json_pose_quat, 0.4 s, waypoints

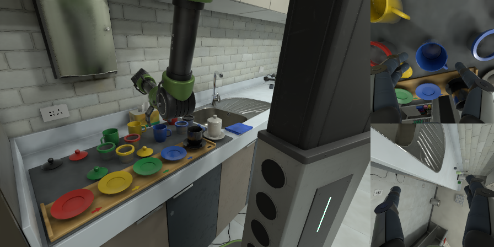R 425 -456 253, 70 -48 -52, 43 -30 85, 126, tips 0 -75 146, 12 74 147, -12 74 147. L 529 203 119, 0 0 -100, 3 -100 0, 93, tips 0 56 145, 12 -55 147, -12 -54 147. Base. Camera -343 418 482, 85 -35 -39, -39 -92 -1
{"right": {"position": [0.425, -0.456, 0.253], "rotation": [0.432, 0.772, 0.406, 0.228], "gripper": 0.126, "thumb": [0.000, -0.075, 0.146], "index": [0.012, 0.074, 0.147], "middle": [-0.012, 0.074, 0.147]}, "left": {"position": [0.529, 0.203, 0.119], "rotation": [0.000, -1.000, -0.016, 0.000], "gripper": 0.093, "thumb": [0.000, 0.056, 0.145], "index": [0.012, -0.055, 0.147], "middle": [-0.012, -0.054, 0.147]}, "base": [0.000, 0.000, 0.000]}

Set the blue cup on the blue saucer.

{"left": {"position": [0.529, 0.204, 0.089], "rotation": [0.001, -1.000, -0.016, -0.001], "gripper": 0.094, "index": [0.012, -0.056, 0.147], "middle": [-0.012, -0.055, 0.147]}}
